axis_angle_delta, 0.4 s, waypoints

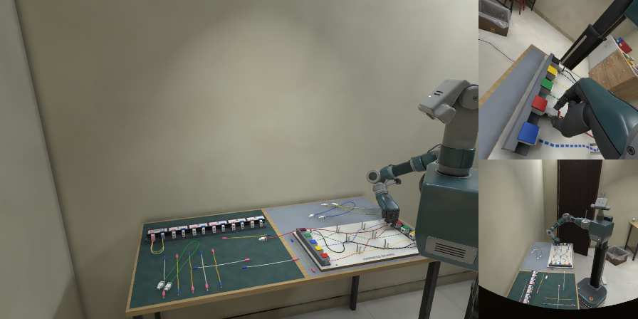R 225 -478 42, -8 3 -100, -67 74 8, 2, tips 12 34 123, 16 58 125, 7 45 63, -10 43 56, -22 41 51. Base. Camera 90 929 745, 55 -78 -29, -82 -57 -2

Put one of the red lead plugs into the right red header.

position: 0.4 0.4 -0.1; rotation: -0.72 0.64 0.27 3.7; gripper: 0.0; thumb: 0.6 1.6 -0.5; index: 0.3 -1.7 -0.7; ring: 0.0 0.0 0.0; little: 0.1 -0.1 0.1
base: 0.0 0.0 -0.1
